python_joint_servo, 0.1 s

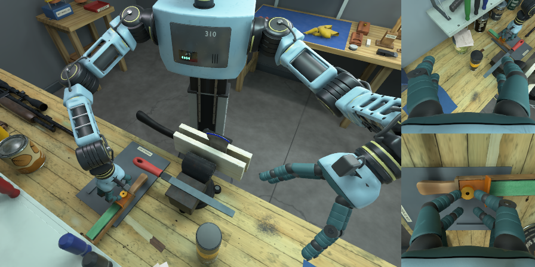R joints 62 37 -73 80 -112 86 -119, 532 -202 63, 0 0 -100, 94 -35 0, 20, tips 18 -19 131, 19 18 130, -19 17 130, -19 -17 130. L joints 73 44 -33 68 -87 90 -132, 623 264 388, 36 -65 -67, -87 -49 0, 112, tips 19 66 131, 19 -66 131, -19 -66 131, -19 66 131. Torso joints 793. Base. Camera 782 142 753, -62 -13 -77, -20 98 0
right.servo_j([1.080, 0.642, -1.269, 1.394, -1.951, 1.497, -2.080])
right.gripper.move(0.020)
right.move_thumb(0.018, -0.019, 0.131)
right.move_index(0.019, 0.018, 0.130)
right.move_middle(-0.019, 0.017, 0.130)
right.move_ring(-0.019, -0.017, 0.130)
left.servo_j([1.269, 0.765, -0.579, 1.182, -1.515, 1.572, -2.303])
left.gripper.move(0.112)
left.move_thumb(0.019, 0.066, 0.131)
left.move_index(0.019, -0.066, 0.131)
left.move_middle(-0.019, -0.066, 0.131)
left.move_ring(-0.019, 0.066, 0.131)
torso.move(0.793)
base.move(0.000, 0.000, 0.000)

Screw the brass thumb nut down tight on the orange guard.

right.servo_j([1.074, 0.639, -1.269, 1.390, -1.955, 1.494, -2.047])
right.gripper.move(0.004)
right.move_thumb(0.018, -0.015, 0.129)
right.move_index(0.019, 0.013, 0.129)
right.move_middle(-0.019, 0.013, 0.128)
right.move_ring(-0.019, -0.013, 0.128)
left.servo_j([1.270, 0.763, -0.580, 1.179, -1.516, 1.572, -2.304])
